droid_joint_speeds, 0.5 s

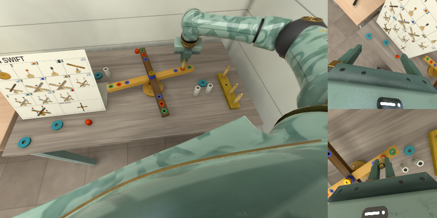R joints 72 49 -82 89 89 -90 -85, 540 -321 172, 24 -11 -97, -43 -90 -1, 15. L joints 68 81 -59 132 94 -104 -77, 419 383 333, 47 18 -86, 35 -94 -1, 110. Torso joints 420. Base. Camera 99 -25 638, 43 -18 -89, -39 -92 0

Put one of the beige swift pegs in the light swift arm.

[-0.09, 0.06, 0.07, -0.06, 0.01, 0.22, -0.20, 1.00, 0.00, 0.00, 0.00, 0.00, 0.00, 0.00, 0.00, 0.00, 0.000, 0.000, 0.000, 0.000]
